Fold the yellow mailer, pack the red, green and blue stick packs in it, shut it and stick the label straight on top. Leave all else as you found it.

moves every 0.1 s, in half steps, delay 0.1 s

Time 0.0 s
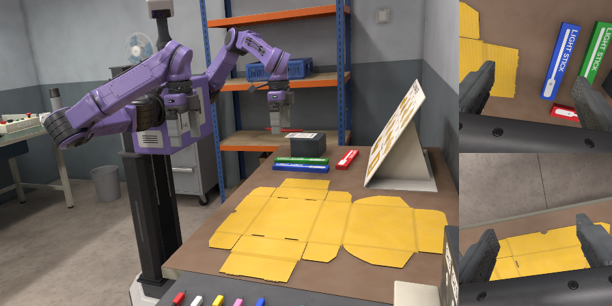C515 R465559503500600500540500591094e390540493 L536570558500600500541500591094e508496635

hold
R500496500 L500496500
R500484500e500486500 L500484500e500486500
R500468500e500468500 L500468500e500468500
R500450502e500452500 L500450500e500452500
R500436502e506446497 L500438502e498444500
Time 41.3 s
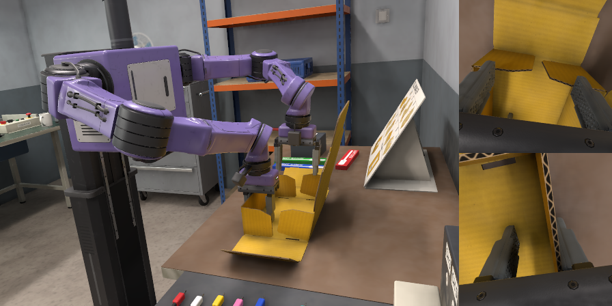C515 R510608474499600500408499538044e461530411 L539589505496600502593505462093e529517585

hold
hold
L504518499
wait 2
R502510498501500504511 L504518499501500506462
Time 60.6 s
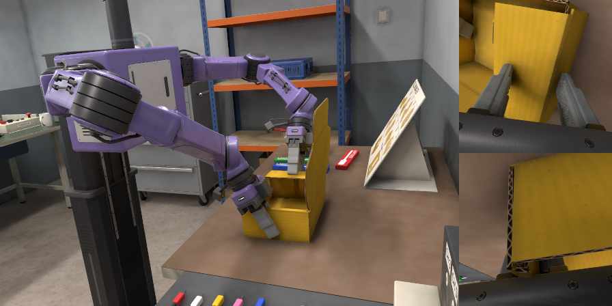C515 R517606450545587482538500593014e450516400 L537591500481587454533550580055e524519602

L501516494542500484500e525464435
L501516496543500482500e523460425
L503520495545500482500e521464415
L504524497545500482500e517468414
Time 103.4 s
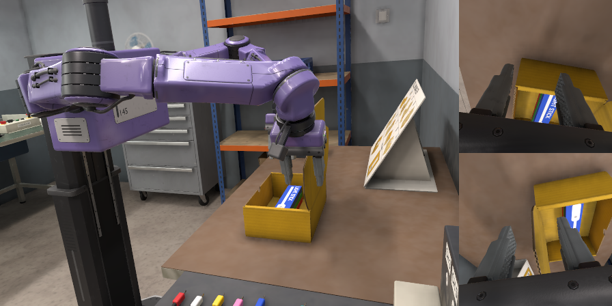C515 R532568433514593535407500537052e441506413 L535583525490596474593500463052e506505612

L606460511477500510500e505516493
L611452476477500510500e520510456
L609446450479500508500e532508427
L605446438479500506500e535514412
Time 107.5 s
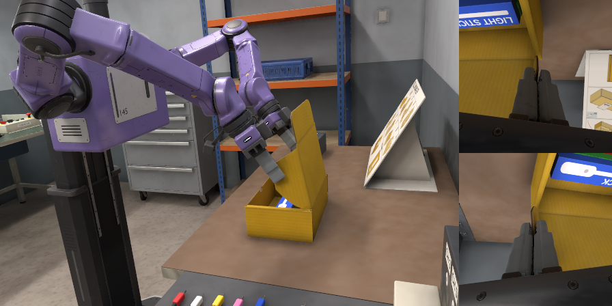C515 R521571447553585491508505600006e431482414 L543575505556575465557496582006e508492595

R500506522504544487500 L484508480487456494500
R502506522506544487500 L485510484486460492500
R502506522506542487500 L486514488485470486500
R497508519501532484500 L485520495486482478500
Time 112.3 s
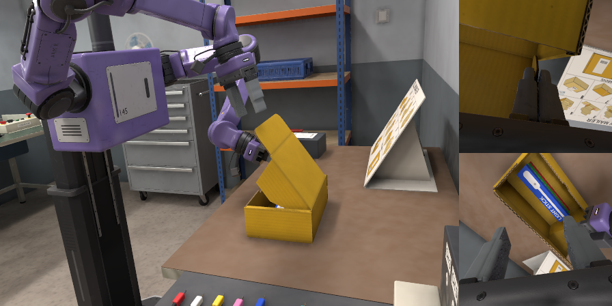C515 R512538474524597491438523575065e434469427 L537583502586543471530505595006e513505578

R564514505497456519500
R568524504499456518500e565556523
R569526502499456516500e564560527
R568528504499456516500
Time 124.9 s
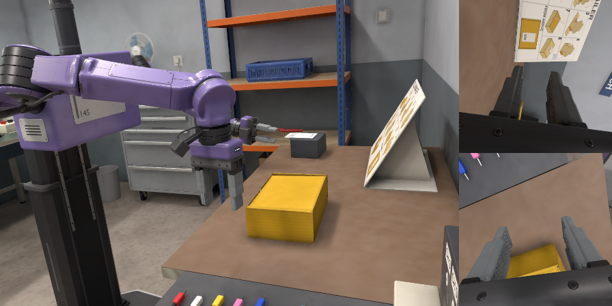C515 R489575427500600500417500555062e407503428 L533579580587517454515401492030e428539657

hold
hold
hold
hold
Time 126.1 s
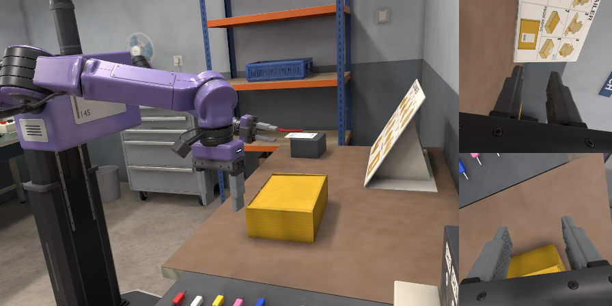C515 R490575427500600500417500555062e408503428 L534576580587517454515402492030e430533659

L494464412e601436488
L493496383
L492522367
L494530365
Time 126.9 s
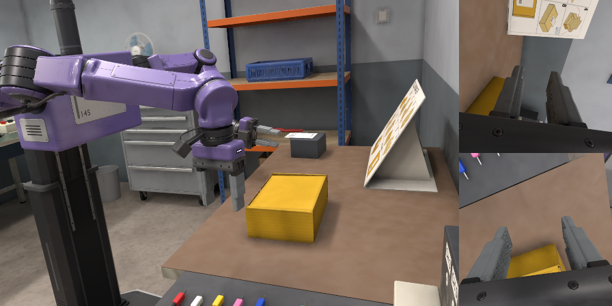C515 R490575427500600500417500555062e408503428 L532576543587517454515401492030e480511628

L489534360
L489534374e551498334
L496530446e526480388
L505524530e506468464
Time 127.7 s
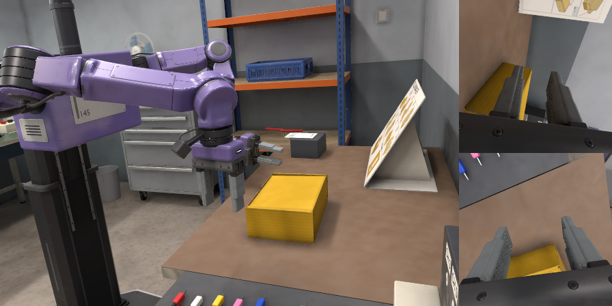C515 R490575427500600500417500555062e408503428 L533584536587517454515402492030e487506612

L517506637
L515504640
L515504642
L515506642
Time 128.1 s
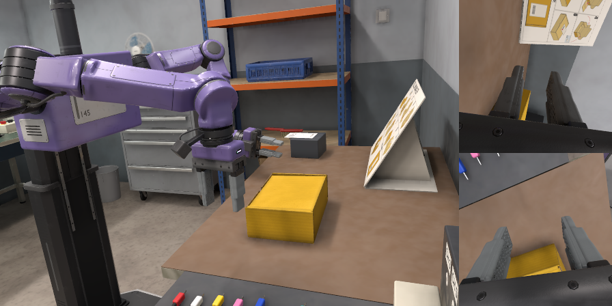C515 R490575427500600501417499555062e408503428 L536585559587517454516402492030e477505631

L515508640
L515508638
R500500498 L515508638
L517506639
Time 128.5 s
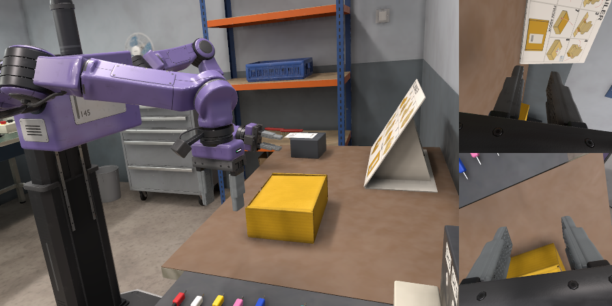C515 R490575427500600500417500555062e408503428 L538587583587517454516402492030e470501638

L517506641
L517504641
L517504639
L518504633e494508509
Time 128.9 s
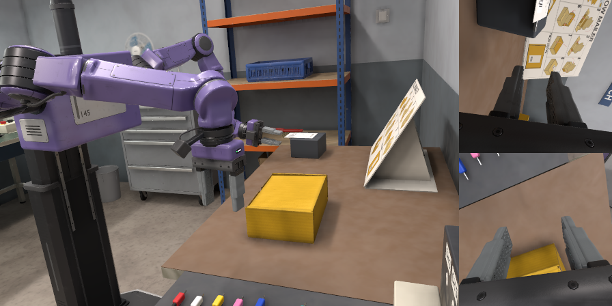C515 R490575427500600500417500555062e408503428 L541588606587517454516402492030e470497637

L514504613
L510504588
L505502552
hold
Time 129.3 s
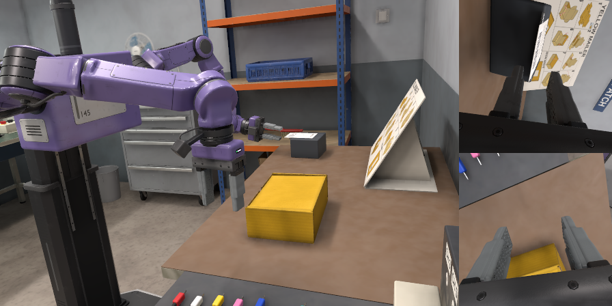C515 R490575427500600500417500555062e408503428 L543588624587517454515401492030e469500639

L501500506
hold
hold
hold
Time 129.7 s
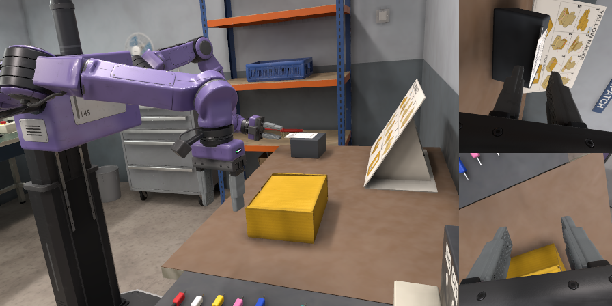C515 R490575427500600500417500555062e408503428 L544588626587517454515401492030e469500639

L517502491
L536506483
L549510477
L549510477
L534508484
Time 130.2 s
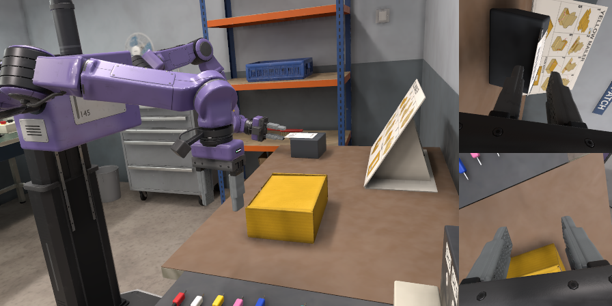C515 R490575427500600500417500555062e408503428 L549589623587517454515401492030e469504640

L519502491
hold
hold
hold
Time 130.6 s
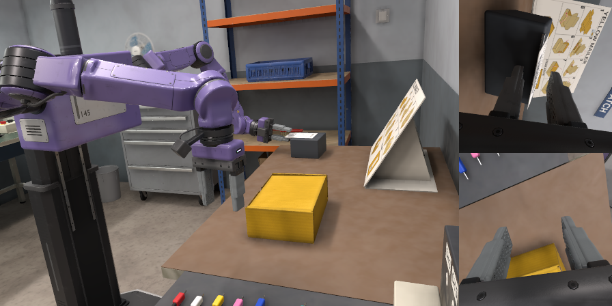C515 R490575427500600500417500555062e408503428 L553590622587517454515401492030e469505640

hold
L500500500500500500470
hold
hold
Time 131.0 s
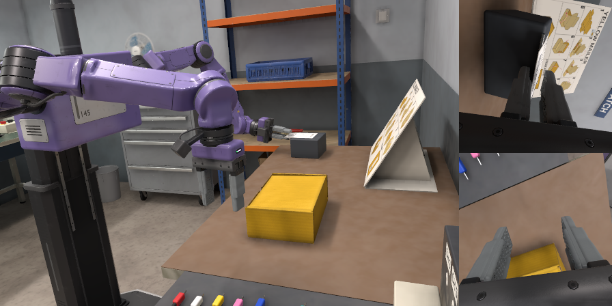C515 R490575427500600500417500555062e408503428 L553590622587517454515401493000e469505640

hold
hold
hold
L500496500
L502484500503500504500
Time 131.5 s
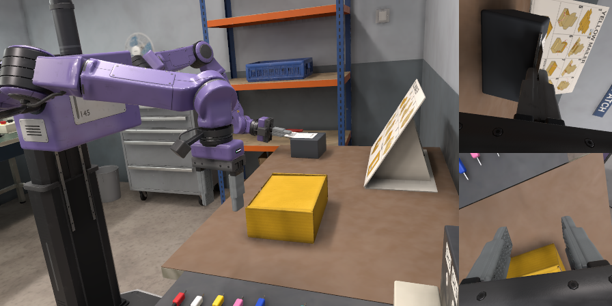C515 R490575427500600500417500555062e408503428 L553589622587516454514401493000e469505640

L506468497503500506500
L509450494503500506500
L511442494503500506500
L511440494503500506500e506436466
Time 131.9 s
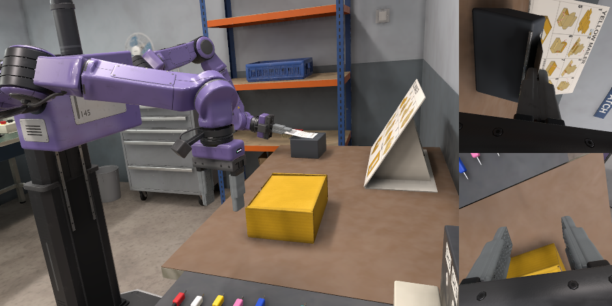C515 R490575427500600500417500555062e408503428 L553584621587520454517402491000e472496635

L511442496503500506500e501440469
L509448496503500506500
L506460497
hold
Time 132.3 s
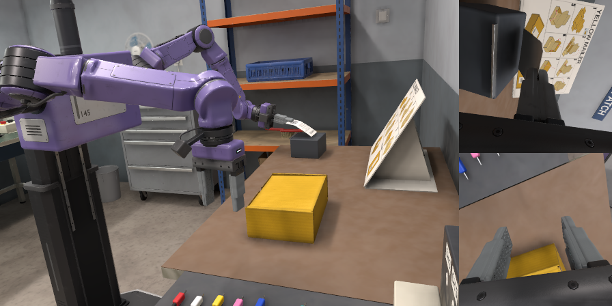C515 R490575427500600500417500555062e408503428 L555575620586523455521403489000e472487630

hold
hold
hold
B503500505
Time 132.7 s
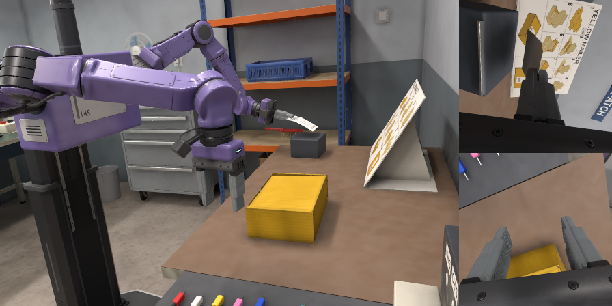C515 R490575427500600500417500555062e408503428 L556573620586524455521403489000e472486630

B510500519
L500500500 B519501539
R506502501 L503504504 B526501556
R509504504 B530502564
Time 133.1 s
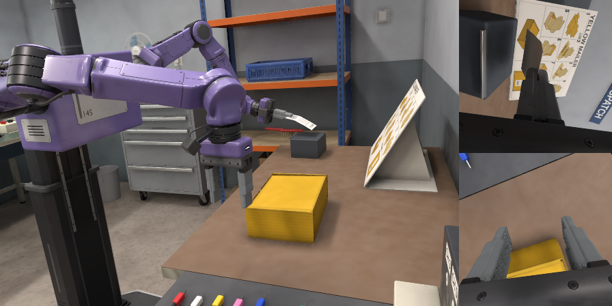C515 R501575431500600501413500550062e423503428 L554572629589524460521403490000e470486635

B528502559
B522501547
B511501524
R493496497 L495494497
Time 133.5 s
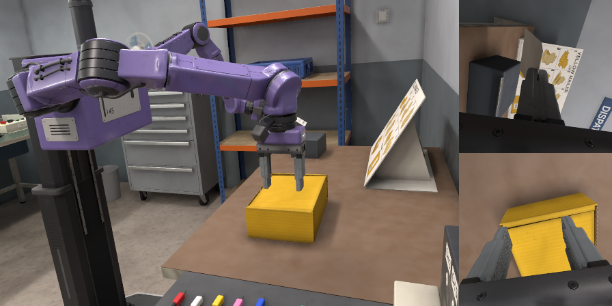C515 R526576448499600500407499537062e446503432 L550574651593524473523403494000e465486643

R493496495 L497494494
hold
R500500498
hold
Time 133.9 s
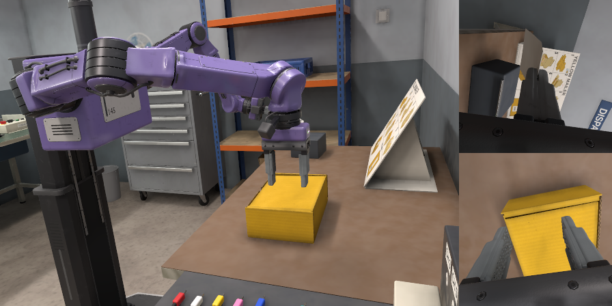C515 R525575448500600500407500536062e445503432 L549573651594524474523403494000e465486642

hold
hold
hold
hold
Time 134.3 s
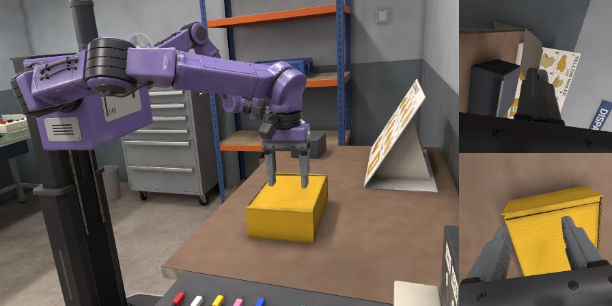C515 R525575447500600500407500537062e445503432 L549573650594524474523403494000e465486642

hold
R503500495500500500466 L515486493501500496500 B500500500
R504500491 L532470486504498491500
R504500491 L556446474507496484500
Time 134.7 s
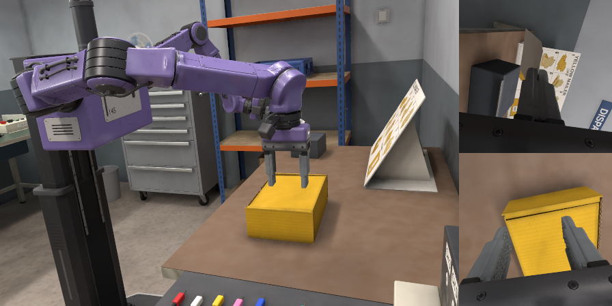C515 R526575447500600500407500537048e445503432 L551572650594523474522403493000e466486642

R503502493 L572432462511496480500
L584420450512494477500
L587414442512494477500
L585414432510494478500e512484477
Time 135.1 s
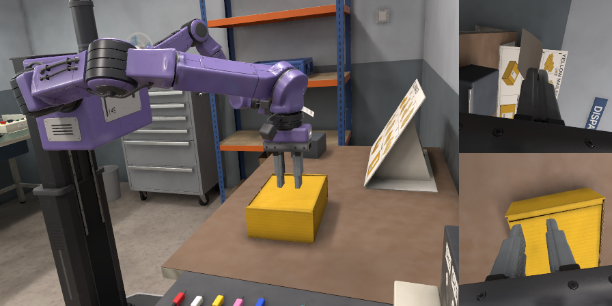C515 R526575446500600500407500537028e445503432 L563561644596514477511401488000e467483638

L580416425508496478500
L574422417506496479500
L571426410505496481500
L566430403505494481500
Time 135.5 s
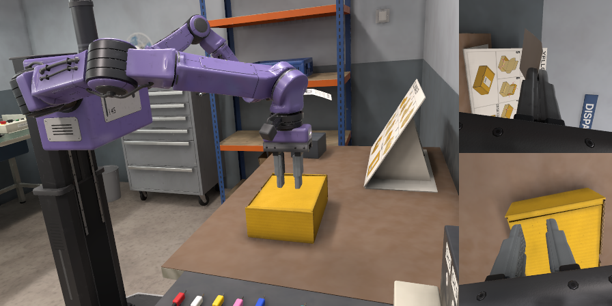C515 R526575446500600500407500537028e445503432 L576547631598503480499401483000e470481634

L560436396503494483500
L553442389501496486500e529490448
L546448384500496488500e529490446
L539456379500498490500e528490440
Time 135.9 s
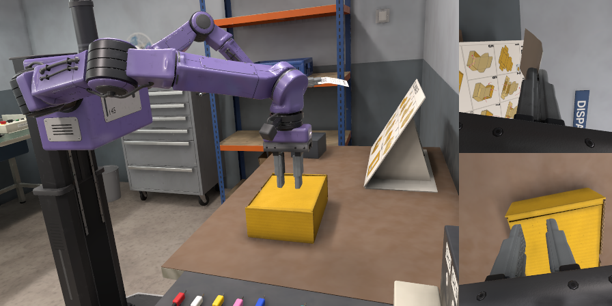C515 R526576446500600500407500537028e445503432 L586537614598494483490402482000e475479625

L532462374499498492500e529490434
L526470371497498496500e528492428
L521476368e525492426
L512484366496498501500e523494425
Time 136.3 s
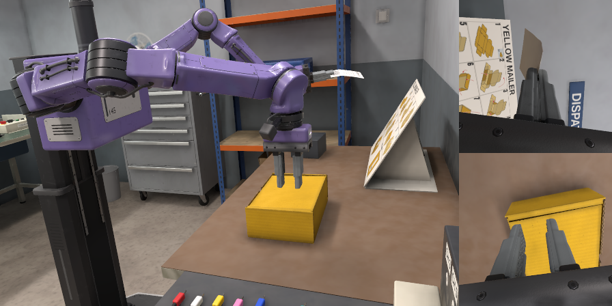C515 R526576446500600500407500537028e445504432 L592531593598489485487402482000e480477614

L506492365e521498425
L498500364494500503500e517500426
L492508365495500507500e513500426
L484514367496500509500e509500427
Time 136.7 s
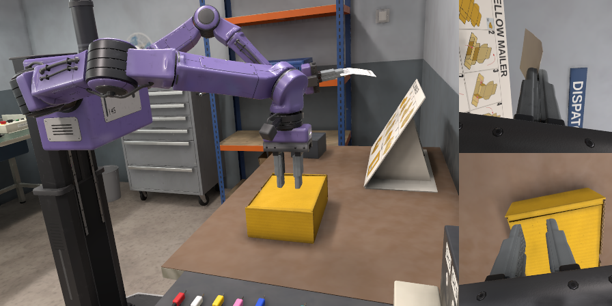C515 R526576446500600500407500537028e445503432 L593529570598490486488402484000e483477601

L478520368496500511500e508502430
L470524369496502513500
L465528372495504515500
L459534373497504517500
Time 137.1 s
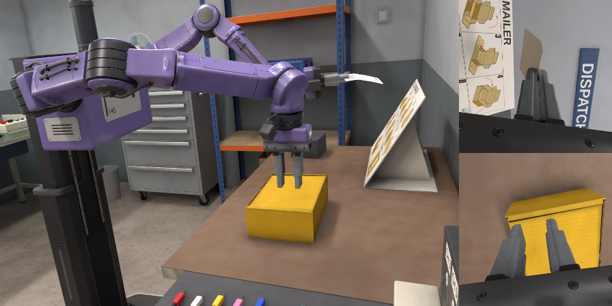C515 R526575446500600500407500537028e445503432 L589533548599496486494401487000e484477589

L455538376497504517500e497508438
L449542377497504519500e498510442
L444544382498504521500e496512446
L439544385498506521500e492508447
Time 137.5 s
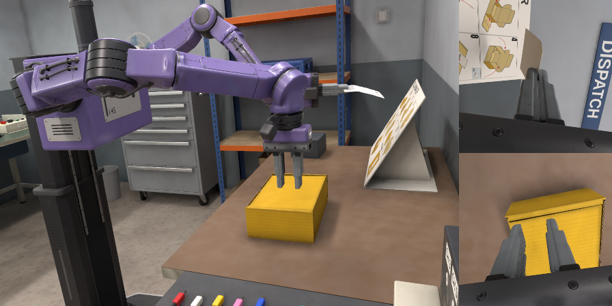C515 R526576446500600500407500537028e445503432 L581539527598506484504401489000e484479579

L431548388500506522500e490510447
L425550392500508522500e491510449
L422550394500508522500e489512451
L421550399500508524500e489512453
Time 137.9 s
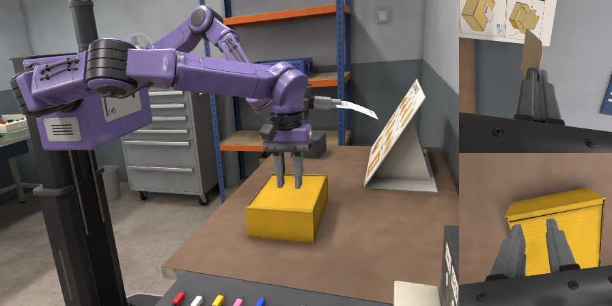C515 R526575446500600500407500537028e445503432 L570547509596518480516402489000e482480570

L415552402500508524500e488514453
L410552407501508526500e488512457
L404552410503510526500e489514459
L401550412503510526500
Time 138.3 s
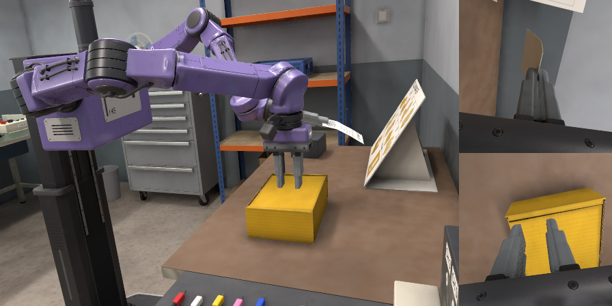C515 R526575446500600500407500537028e445503432 L556556492592531476529405488000e480483562

L399550415503510526500
L398548421503510526500
L400544429503510526500
L412538443504510522500
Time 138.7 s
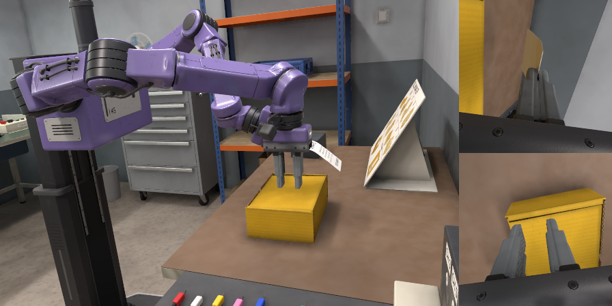C515 R526576446500600500407500537028e445503432 L539564478585545472542411484000e477485555

L431530456503508516500
L459518473
L481508487501502504500
hold
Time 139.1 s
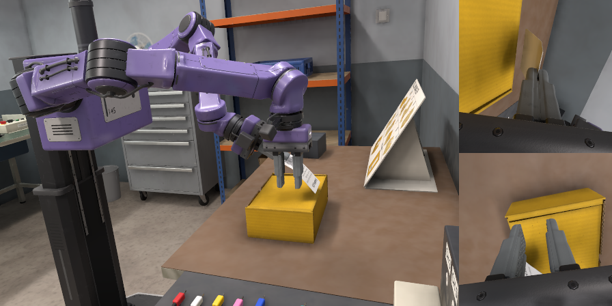C515 R526575446500600500407500537028e445503432 L528569471579552469549415481000e476486552

hold
hold
hold
L492512503e507508503
